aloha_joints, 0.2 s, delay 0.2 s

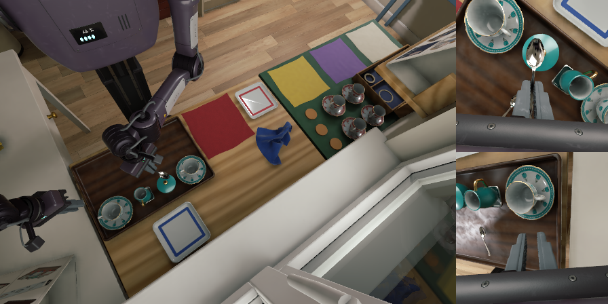R joints 42 85 -70 112 -58 5 113, 347 -319 158, 0 35 -94, 1 -94 -35, 14. L joints 9 -2 -52 96 -29 -104 112, 347 -78 134, 18 12 -98, 53 -85 -1, 5. Torso joints 855. Base. Camera 621 -41 886, -24 28 -93, 54 83 12
[0.151, -0.036, -0.908, 1.679, -0.513, -1.812, 1.959, 0.04, 0.741, 1.476, -1.221, 1.957, -1.004, 0.083, 1.969, 0.13, 0.855, 0.000, 0.000, 0.000]

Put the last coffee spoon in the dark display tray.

[0.191, -0.090, -0.975, 1.605, -0.470, -1.805, 2.014, 0.00, 0.741, 1.476, -1.221, 1.959, -1.005, 0.082, 1.971, 0.13, 0.855, 0.000, 0.000, 0.000]
